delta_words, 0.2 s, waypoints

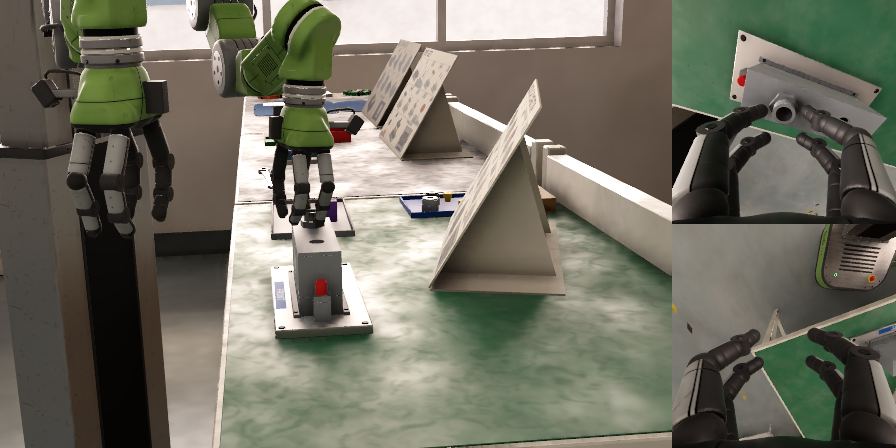R -217 205 874, 0 100 1, 26 -1 96, 52, tips 18 -34 147, 18 34 146, -18 34 147, -18 -33 146. L -58 289 1224, -7 100 -2, 39 0 -92, 35, tips 19 26 147, 18 -26 146, -18 -23 146, -18 23 146. Base. Camera 412, -1 24 97, 100 3 0

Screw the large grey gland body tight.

R right 0 close 1i500500501m500500500r500500500 L right 4 near 7 ccw 27 open 1t500500500i500500500m500498500r500502500 B500500500
